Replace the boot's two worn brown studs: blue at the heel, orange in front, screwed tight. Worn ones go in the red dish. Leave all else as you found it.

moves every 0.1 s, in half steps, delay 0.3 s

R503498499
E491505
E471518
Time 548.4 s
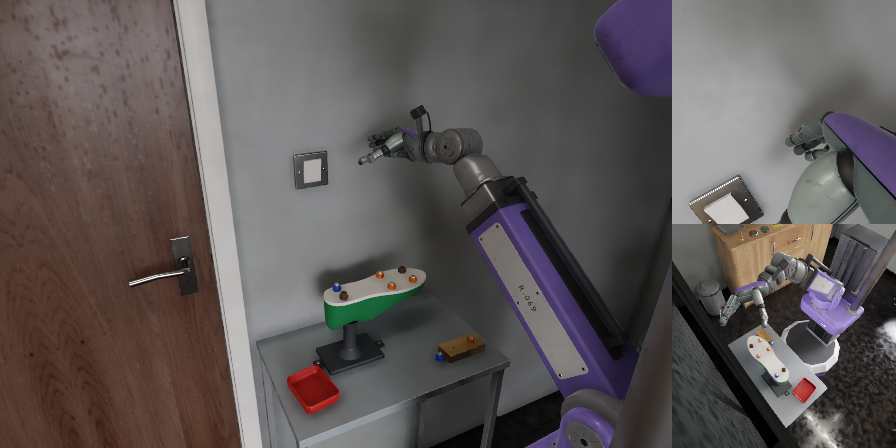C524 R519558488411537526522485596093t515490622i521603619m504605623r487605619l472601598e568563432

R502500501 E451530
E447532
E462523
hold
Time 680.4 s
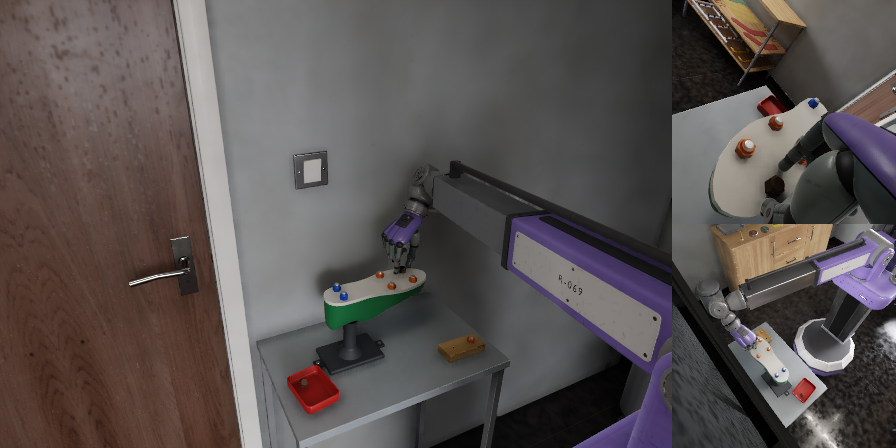C524 R541634488500600500424500434014t515524622i516571623m507534580r492530574l482531564e566582484

R501494498502610501500m499501502l500501502
R501494498502612501500m499501502
R501494496502612501500m500501501l500500501
R501496498502610501500
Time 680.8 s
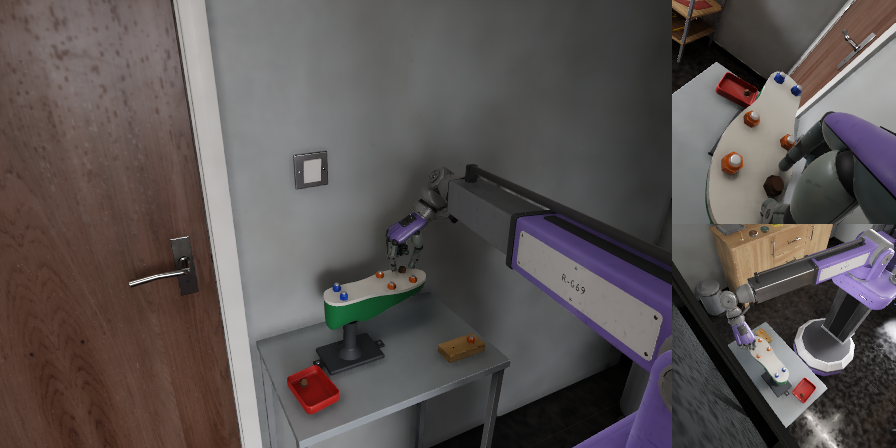C524 R541633489501600499400501490014t515524622i515571623m507535585r491531578l482532569e573581468

R501498498504610499500
R501498498504610499500
R501496498504610499500
R501498498502610499500
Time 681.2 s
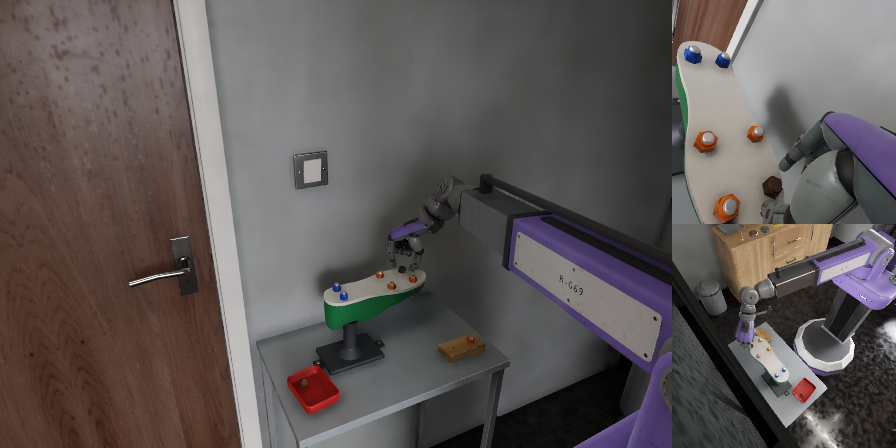C524 R541633489500600498422502562015t515524622i515571623m506536587r491531579l482532570e570581449

R500500500502610499500
R500502500502610499500
R500502500502610499500
R500500500501612496500
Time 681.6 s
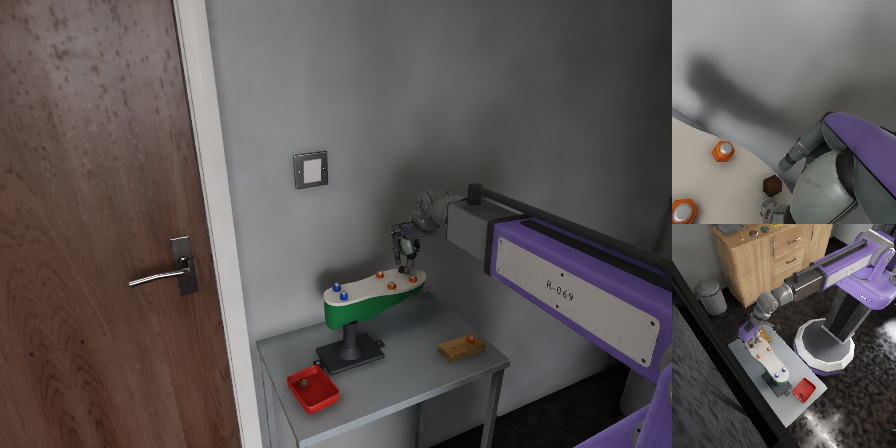C524 R541633488500600498486502599015t515524622i515571623m507536587r491531579l482532570e556581438

R502500501501600496500t500504500
R502502501501574496500t501505500i500499500
R502502501501546498500t500505500
Rt500505500
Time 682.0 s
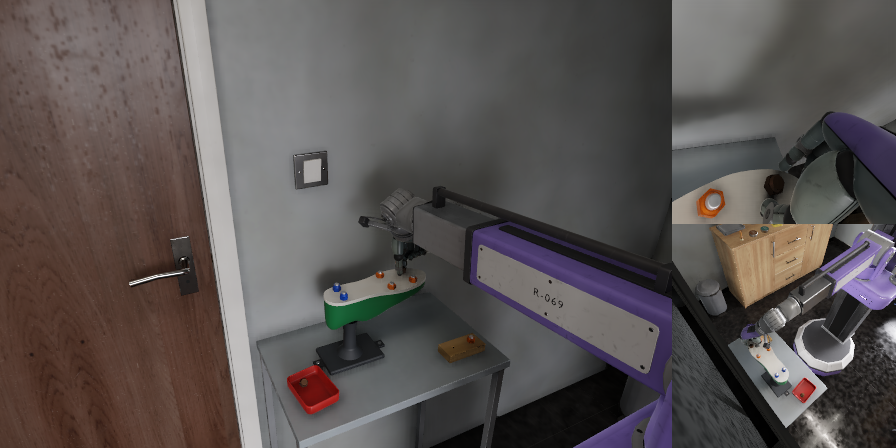C524 R541634488499600499558501581015t515524622i515571623m507536587r491531579l482532570e538582443

Rt500504500i500499500
Rt500504500
R501498498t500504500
Rt500499500i499499500
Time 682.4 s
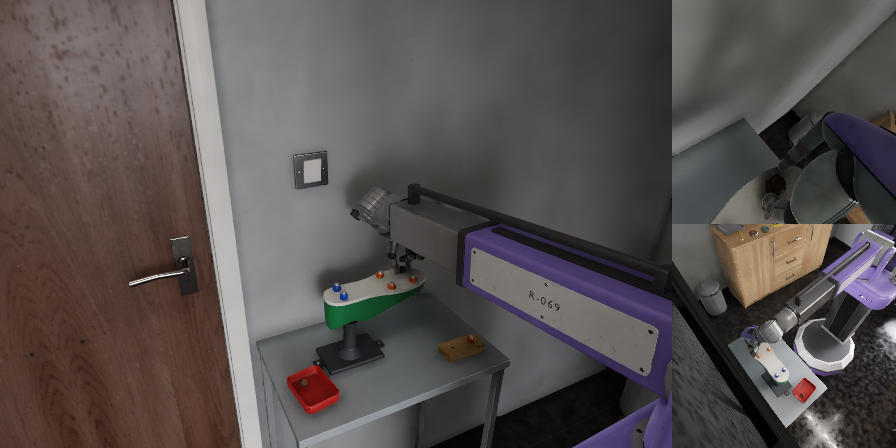C524 R541634489500600500578500562008t515530622i516571623m507536587r491531579l482532570e534582446

R502498499
Ri500498500
Ri500498500
R502498499500498500500i500497500
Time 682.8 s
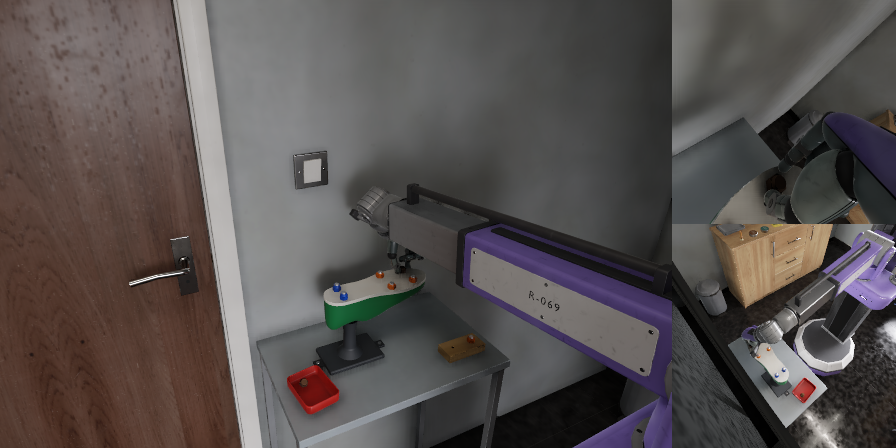C524 R541634489500600500578500563007t515531622i515569623m507536587r491531579l482532570e534582446

hold
Ri500497500
Ri501496500
R502498499500502500500i501495500
Ri501495499
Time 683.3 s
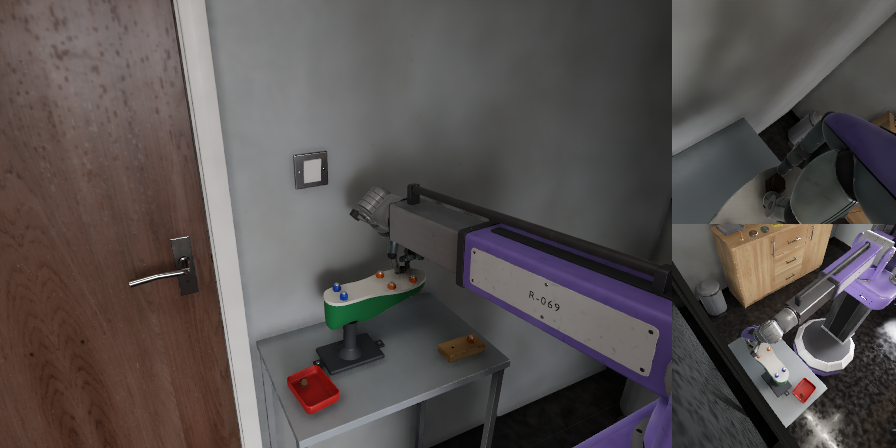C524 R541634489500600500577500563006t515531622i515566623m507536587r491531579l482532570e534582446

Rt500501500i500499500
Rt501506498i501495499m500500499r500500498l501500500
Rt501513496i501488497m500499496r501499496l501500497
Rt502517494i503483495m500498496l502499496
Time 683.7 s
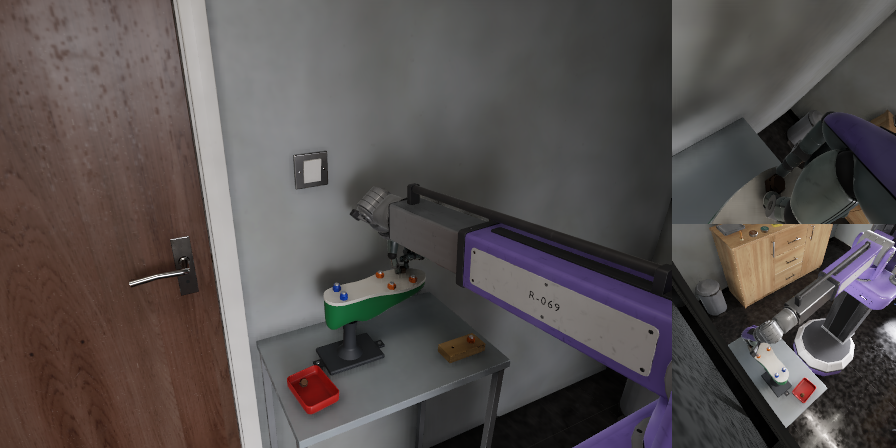C524 R541634489500600500578500563003t515532622i516563622m507536586r491531578l482532570e534582446

Ri502484495m500498496r500499496l502499496
R501498498t502514494m500498496r500499496l501499496
Rm500498496r500499496l501499496
Rt502514495m500499496r500499496l501499496
Rm500499496r500499496l501500496
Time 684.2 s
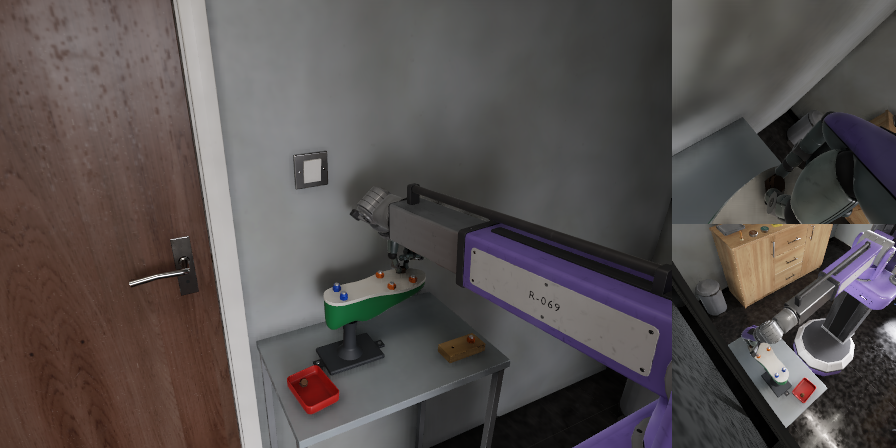C524 R541634489500600500578500563000t515534621i516561622m507534581r492530574l484531565e534582446

Rm500499496r500499496
Rm500499496r500499496l500500498
R501496498500494500500m500499496r500499496l500500498
R501496498500478500500
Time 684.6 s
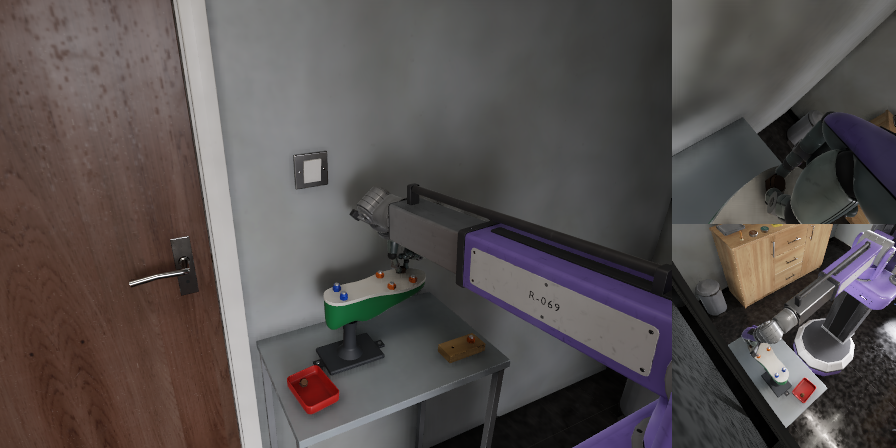C524 R541634488500600500578500563000t515534621i516562622m507532576r492529569l484530560e534582446

R502498499500456500500i503484495m500500497r500500497l500501499
R502498499499426502500
R502498499499404502500
R501498498501392502500m500501498r500501497
